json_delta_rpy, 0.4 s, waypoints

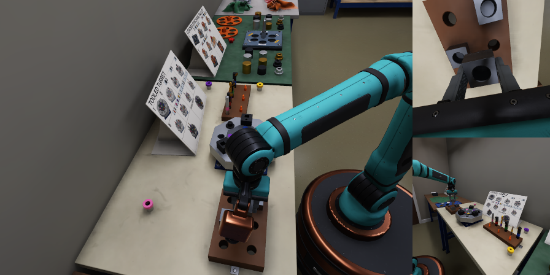R 567 331 939, 0 0 -100, -100 4 0, 44. Camera 557 710 1573, 19 -70 -69, -98 -19 -7

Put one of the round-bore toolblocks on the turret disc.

{"arm": {"position": {"x": 55.2, "y": -151.3, "z": 41.1}, "rotation": {"roll": -0.3, "pitch": -0.1, "yaw": 0.0}, "grip": 0.29}}
